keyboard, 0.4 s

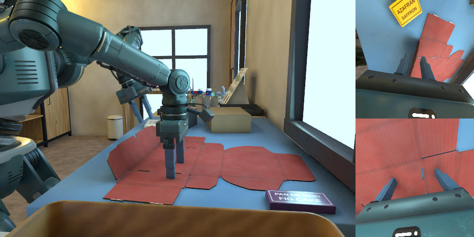R -7 235 658, 1 100 0, -21 0 -98, 99. L -113 157 934, 39 92 -7, 90 -39 -17, 30. Base. Camera 250, 0 17 99, 100 1 0

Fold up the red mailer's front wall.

L> d20 f29 w1 e2 l1 x4
